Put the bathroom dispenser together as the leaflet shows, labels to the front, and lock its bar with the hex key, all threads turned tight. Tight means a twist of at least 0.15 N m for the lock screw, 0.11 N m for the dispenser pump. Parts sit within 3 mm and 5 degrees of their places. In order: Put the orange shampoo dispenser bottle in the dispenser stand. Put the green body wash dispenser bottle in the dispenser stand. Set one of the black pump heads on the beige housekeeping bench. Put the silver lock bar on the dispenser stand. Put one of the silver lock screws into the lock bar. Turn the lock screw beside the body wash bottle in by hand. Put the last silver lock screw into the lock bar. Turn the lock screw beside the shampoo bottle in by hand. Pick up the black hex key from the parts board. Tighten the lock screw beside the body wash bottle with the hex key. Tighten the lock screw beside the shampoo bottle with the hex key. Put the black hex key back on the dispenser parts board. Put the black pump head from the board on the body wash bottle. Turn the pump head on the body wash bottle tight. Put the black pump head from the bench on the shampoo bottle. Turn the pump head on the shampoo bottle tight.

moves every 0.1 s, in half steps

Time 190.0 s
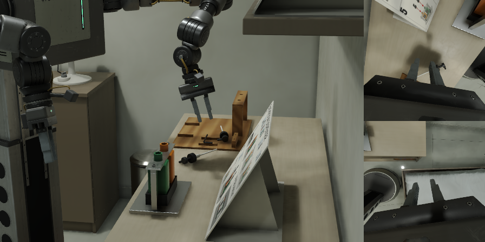C516 R419626582518596478504477403030e360536565 L515643718528595484404526489026e527544770

L529520582475398506500
L522520582476398509500
L518524582477398511500e481530584
L515526586479398512500e477530583
L510528586480396514500e475520576
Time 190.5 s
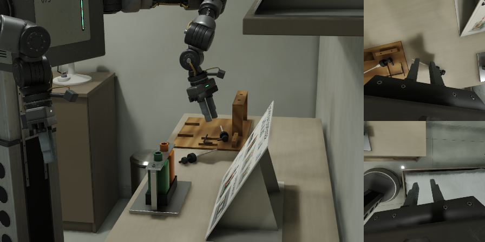C516 R419626582518596478504477403030e360536565 L520648740530595492450509414026e523550792

L504530584480398514500
L501534583481396512500
L494536583481398512500
L491536580482398510500
L489540581484396509500
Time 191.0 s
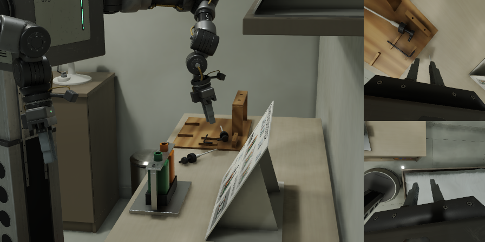C516 R419626582518596478504477403030e360536565 L520657760523597500538491408026e515554810

L485542579485396507500e470508551
L483544579483396505500e468504550
L481542572485402501500
L483538562487412500500
L485530548492436499500
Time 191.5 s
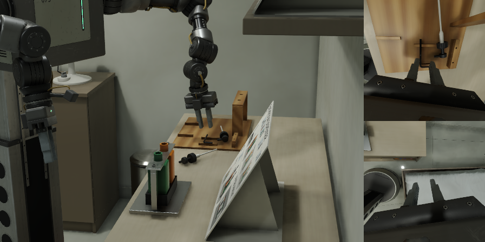C516 R419626582518596478504477403030e360536565 L516668779518598505594485469026e507557821

L490518528496460501500
L495510515498480499500
L499502504498492499500
hold
hold
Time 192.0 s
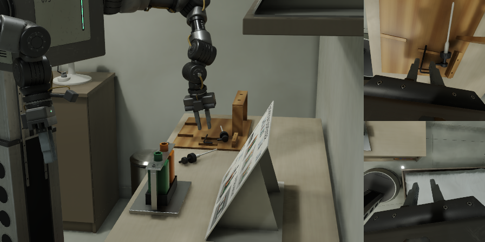C516 R419626582518596478504477403030e360536565 L515670781517598505597484482026e505557823

hold
L500508500
L500516500
L502528501
L504536499e505524487
L504538501
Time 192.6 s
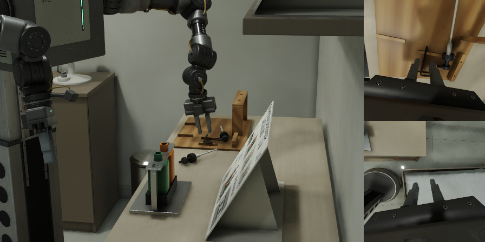C516 R419626582518596478504477403030e360536565 L515675781517598505597484482026e506560821

L504536501
L504524501500500500500
L502514501
hold
hold
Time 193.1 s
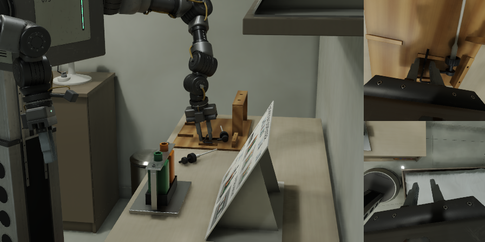C516 R419626582518596478504477403030e360536565 L516681782517598506597484482026e507563819

L500500500
hold
hold
L500500500500500500474
hold
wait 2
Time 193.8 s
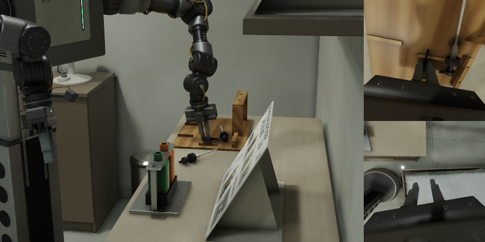C516 R419626582518596478504477403030e360536565 L516681782517598506597484482005e507564819

hold
hold
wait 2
R509498512505502498496 L501492496
R523496525512504491500 L504482489499500497500
R544492551522506486500 L512464470498502495500
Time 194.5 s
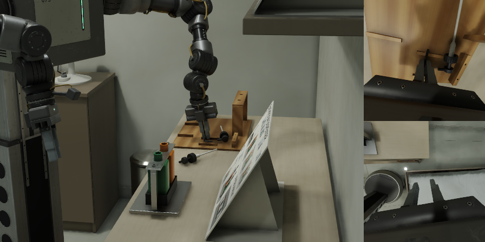C516 R422625585522596483501482402026e361537565 L517678780518598505597483482004e507563820

R559490574534508482500 L518452453496502492500
R574486598545512480500e515512501 L528440427494504487500
R579484614553514481500e519516500 L532436407493504485500e529488466
R576480628560514485500e527520501 L533434389489506483500e536490447
R567480629562512492500e531526502 L530436377486506485500e541488436
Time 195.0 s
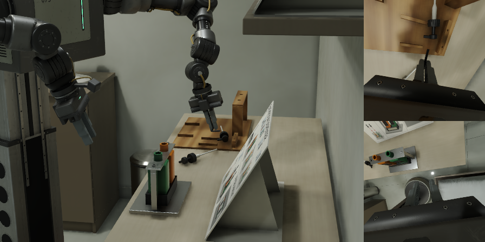C516 R440621612536591520490525404026e366540565 L523663758530595497593470480004e512560813

R553482622559510500500e535532504 L520442371483506483500e541492430
R541482607552508503500e533532503 L513444367480506485500
R527486581539504503500e525526502 L500448367479508486500
R516492552525502502500 L490452365478508490500
R506496525515500501500 L477454365475508491500
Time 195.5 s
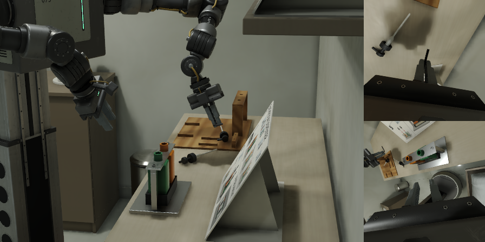C516 R448618633535581548485555418026e374546566 L524649725539589478588457481004e521558793

L467456365475508493500
L456458366473510497500
L448462370473510499500e515506414
L439466373472510501500e509510412
L430468378473512503500e504516417
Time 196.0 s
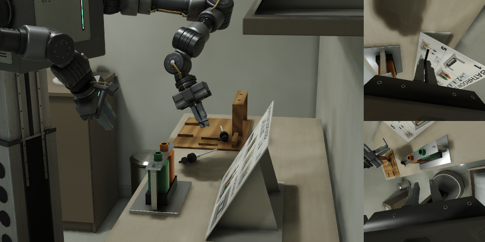C516 R448618633536580549485557419026e373547566 L511640691538581455586451485004e526560770

L420472383473512505500e498524421
L414474387472512507500e492528425
L404476392473512512500
L396478398474514514500
L389480406476514515500
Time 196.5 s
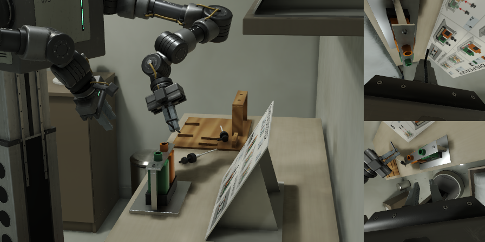C516 R448618633535580549485557419026e373547566 L487634664525571434589456486004e523568750

L385482415476514515500e474560448
L383488421477514517500
L387494424479514518500
L400502433483512517500e459576471
L419506442487510514500e462562474
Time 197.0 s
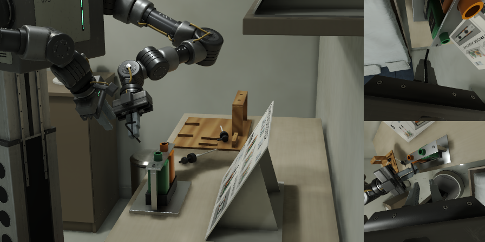C516 R448618633536580549485557419026e373547566 L460632645507561421593467483004e514585738

L447506458490508509500
L469506474494506506500
L487504489
hold
hold
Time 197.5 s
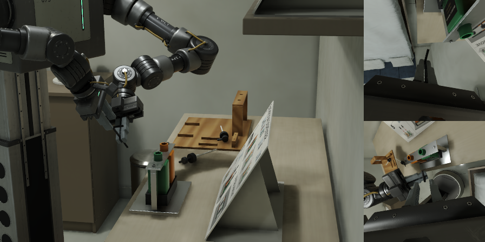C516 R448618633535580549485557419026e373547566 L454633640502559419593470481004e510591735

hold
hold
R501504503500502500500
R502508507
R504518512499502502500
R507526517
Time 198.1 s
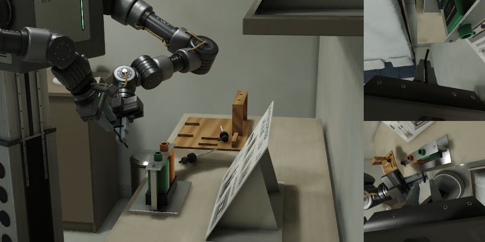C516 R449620634536580549484556419026e375548566 L454633640502559419593470481004e510591735

R512532521500502500500
R514532520
R511528517
R508522513
R505514510
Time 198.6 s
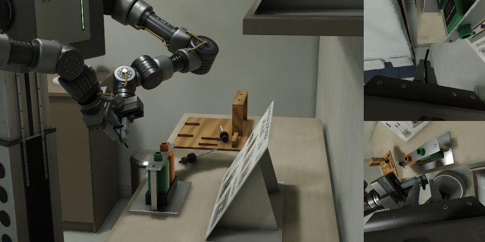C516 R452628639536580548484556419026e380554568 L454634640502559419593470481004e510591735

R502506505
hold
hold
R500500500500500500474
hold
hold
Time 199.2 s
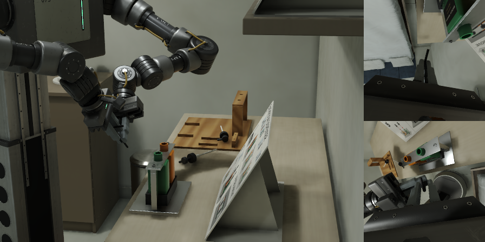C516 R452628639536580548484556419012e381554568 L454634640502559419593470481004e510591735

hold
hold
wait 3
L500500500500500500519
hold
hold
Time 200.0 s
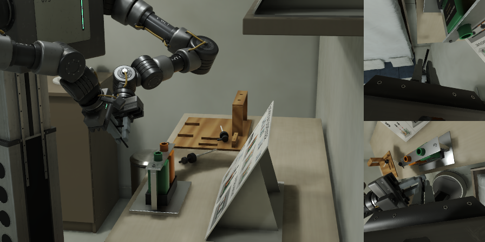C516 R452628639536580548484556419004e381554568 L454633640502559419593470481018e510591735

hold
hold
hold
L501496504
L501490515
L508480530501500496500
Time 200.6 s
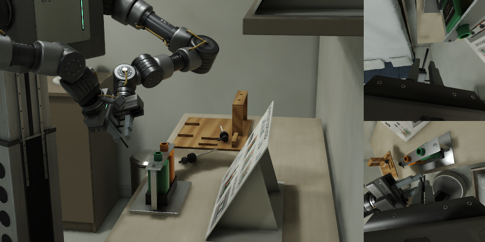C516 R452628639536580548484556419004e381554568 L454632642502559419593470481023e510591736

L520472547505500493500
R502500501496496499500 L540470556511500487500e540408489
R505500498491488497500 L566476559520502479500
R512498496481474493500 L598484560527502471500
R522498493470458488500 L617496558535502468500
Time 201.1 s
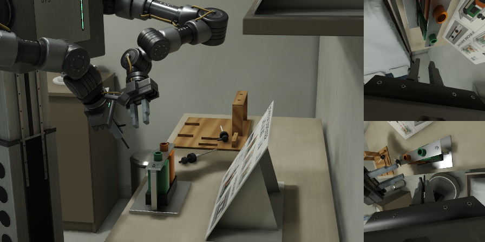C516 R454628639533583545496549413004e384553569 L469626656512568428587457474023e519568735

R532496494461440484500e574452526 L625502561538504469500
R539496492455426484500 L625502567540506470500
R541494491452418485500 L617502577541508474500e516418539
R542494489453414488500 L611500583544512477500
R540494489456412491500 L602498589544514484500
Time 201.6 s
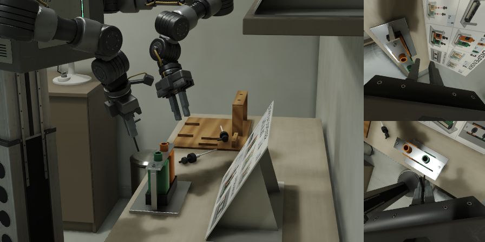C516 R463627636519594528560512421004e404540578 L499626674525585453573451451023e524546743

R541492487460410494500 L596498595546516489500
R540494489462410499500e582446575 L585500595543516492500
R539496490465412503500e577448582 L573500589537514496500
R537500492471416505500 L555500574530512500500
R530506492477428507500 L535498550521508501500
